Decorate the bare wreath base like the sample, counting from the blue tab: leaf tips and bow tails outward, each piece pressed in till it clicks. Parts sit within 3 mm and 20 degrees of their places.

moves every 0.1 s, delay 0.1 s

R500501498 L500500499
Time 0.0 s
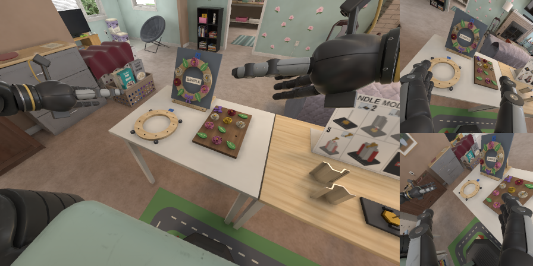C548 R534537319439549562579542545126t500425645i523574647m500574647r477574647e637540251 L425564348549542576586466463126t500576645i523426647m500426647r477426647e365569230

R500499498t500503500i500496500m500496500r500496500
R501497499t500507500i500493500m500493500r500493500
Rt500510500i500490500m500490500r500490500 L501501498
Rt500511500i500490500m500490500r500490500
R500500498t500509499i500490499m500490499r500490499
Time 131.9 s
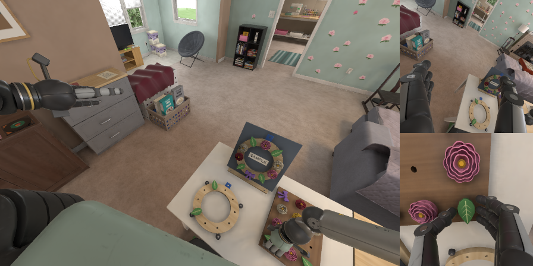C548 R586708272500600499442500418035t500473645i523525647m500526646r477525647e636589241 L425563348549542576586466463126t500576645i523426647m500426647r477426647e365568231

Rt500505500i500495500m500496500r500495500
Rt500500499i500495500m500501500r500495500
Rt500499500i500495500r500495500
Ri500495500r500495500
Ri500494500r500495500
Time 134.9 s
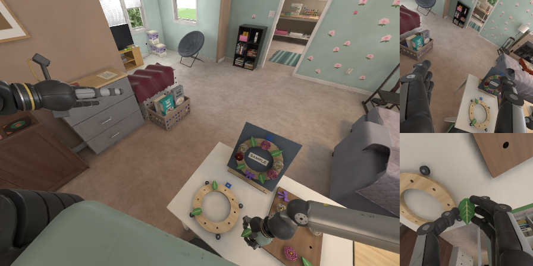C548 R555695277480598505547514413027t500478644i523515646m500523646r477515646e631587254 L425563348549542576586466463126t500576645i523426647m500426647r477426647e365569231

R472501505504471501500
R473501504504472501500
R473500504504472502500
R473500504504472500500
R472501505504473496500
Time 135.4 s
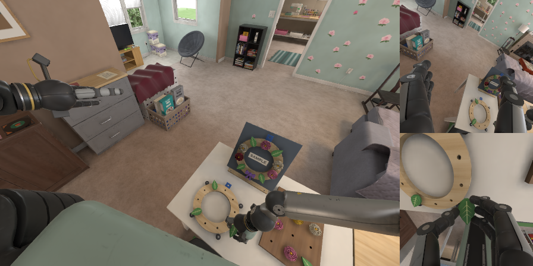C548 R539695280477597501584521450027t500478644i523515646m500523646r477515646e621589267 L425563348549542576586466463126t500576645i523426647m500426647r477426647e365569230

R473501505504474492500
R475501504504476489500e447496542
R479504502503481488500
R487508502502488488500
R495512500501494492500
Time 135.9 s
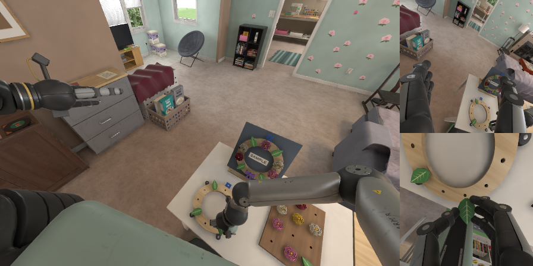C548 R525695282492600499600508494027t500478644i523515646m500523646r477515646e597589286 L425563348549542576586466463126t500576645i523426647m500426647r477426647e365568230

R499515499501498496500
R501515498
R501512498
R500508499
R499504499
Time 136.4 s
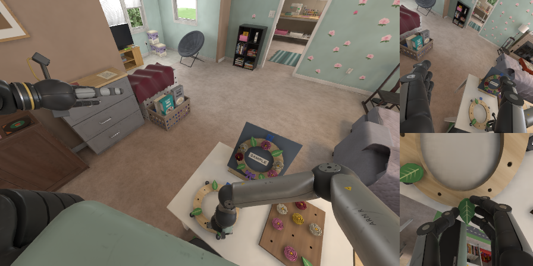C548 R524702282500600500600500500027t500478644i523515646m500523646r477515646e588593289 L425563348549542576586466463126t500576645i523426647m500426647r477426647e365568231

R500502500
hold
R501501499
hold
hold
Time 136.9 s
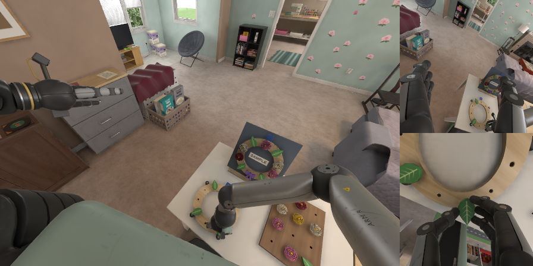C548 R524703283500600500600500500027t500478644i523515646m500523646r477515646e588594289 L425563348549542576586466463126t500576645i523426647m500426647r477426647e365568230

R499503500500498500500
R499504500500496500500
R499505500500496500500
R499506499500497500500
R500506498
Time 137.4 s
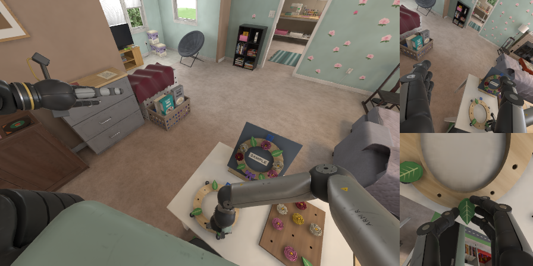C548 R524704283500600500600500504027t500478644i523515646m500523646r477515646e587594289 L425563348549542576586466463126t500576645i523426647m500426647r477426647e365568230

R501506499
R501506499
R500506498
R500504499
Rt500529486m500482493
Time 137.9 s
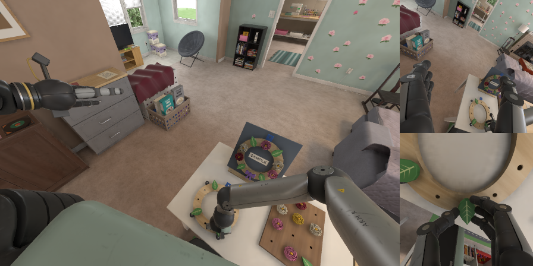C548 R523707283500600500600500505027t500478644i523515646m500523646r477515646e586596288 L425563348549542576586466463126t500576645i523426647m500426647r477426647e365568230

hold
hold
R501506499
R501512499
R500515499
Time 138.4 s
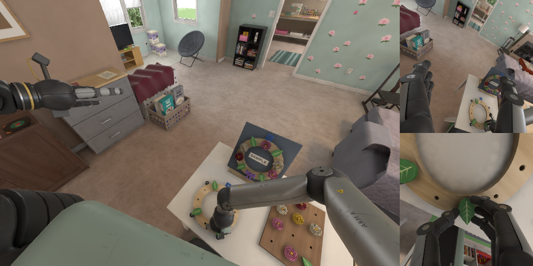C548 R523709283500600500600500505027t500478644i523515646m500523646r477515646e586596288 L425563348549542576586466463126t500576645i523426647m500426647r477426647e365568230

R501516499
R501517499t500530485m500484496r500483494
hold
R501510499
R502505499
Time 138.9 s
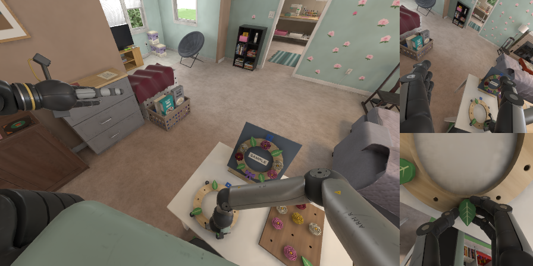C548 R523710284500600500600500505027t500479643i523515645m500524645r477515646e585598289 L425563348549542577586466463126t500576645i523426647m500426647r477426647e365569232

R502500499
R502496499
R501495499
R500496498
R500498498
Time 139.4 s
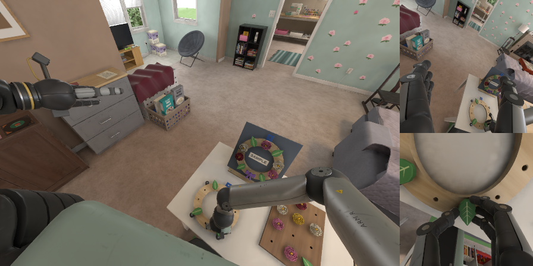C548 R523708283501600500600499505027t500479643i523515646m500524646r477516646e586596288 L425563348549542576586466463126t500576645i523426647m500426647r477426647e365568230

hold
hold
hold
R501503499t500516494i500491497m500491498r500491497
R501505499t500501500i500499500m500499500r500499500
R501505499t500499500i500501500m500501500r500501500
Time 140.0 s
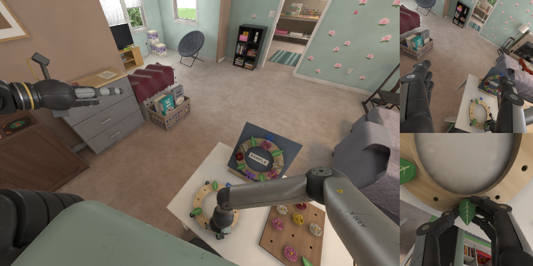C548 R523708283500600500600500505027t500478643i523515646m500524646r477516646e586596288 L425563348549542576586466463126t500576645i523426647m500426647r477426647e365568230

R500503499
Rt500500499i500501500m500501500r500501500
Ri500501500m500501500r500501500
Rt500497500i500504500m500504500r500504500
Rt500497500i500505500m500504500
Rm500503500
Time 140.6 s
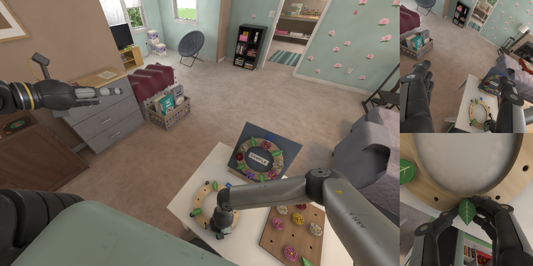C548 R523709283500600500600500505033t500475644i523518647m500526646r477519647e585597288 L425563348549542576586466463126t500576645i523426647m500426647r477426647e365568230

R501500499i500504500m500501500r500503500
R501495499t500499501i500506500m500499500r500506500
R501488499i500505500m500498500
R500480499501500501500m500497500
R500473499503500501500m500498500
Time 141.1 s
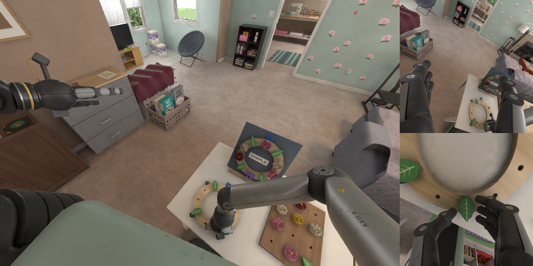C548 R524706283500600500600500505038t500472645i523526647m500528646r477526647e586596288 L425563348549542576586466463126t500576645i523426647m500426647r477426647e365568230

R501470498506500503500
R501471498510500505500
R502478498510500505500
R501485497508501504500
R500492499504501503500
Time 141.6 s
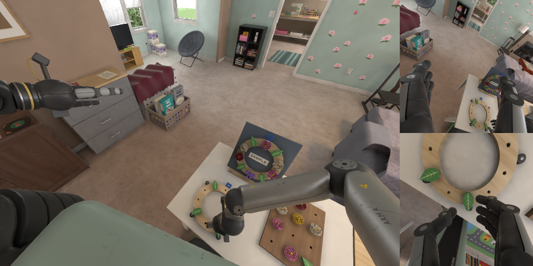C548 R524691283493599514600506506036t500472645i523526647m500526646r477527647e594588289 L425563348549542576586466463126t500576645i523426647m500426647r477426647e365568231

R500498499
hold
hold
Rt500499500i500501500
Rt500493502i500510502m500507502r500511502
R501501499501500500500t500477505i500531503m500522504r500532503
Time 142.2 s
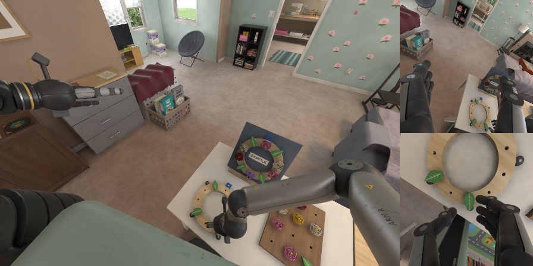C548 R523690283491598516600508505036t500472645i523526647m500526646r477527647e596587288 L425563348549542576586466463126t500576645i523426647m500426647r477426647e365568230

Rt500462503i500561491m500537502r500561491
Rt500462499i500557486m500539498r500556486
Rt500470496i500540485m500528496r500538485
Rt500482495i500518490r500517490
Ri500510493r500511492
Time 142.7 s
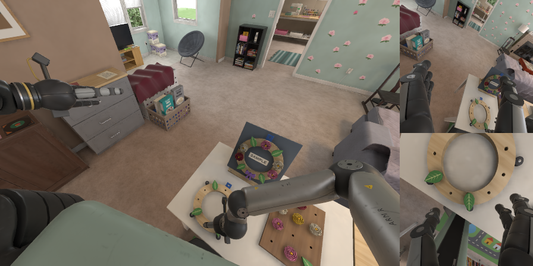C548 R523690283491598517600508505118t500433648i523590638m500569648r477590639e596587288 L425563348549542576586466463126t500576645i523426647m500426647r477426647e365568230

Rt500496498i500508494r500509493
Rt500500499m500499500
R503501498500501502500t500504500m500495500
R506501497499504504500t500507500m500491500
R514502494499510504500t500510500m500490500
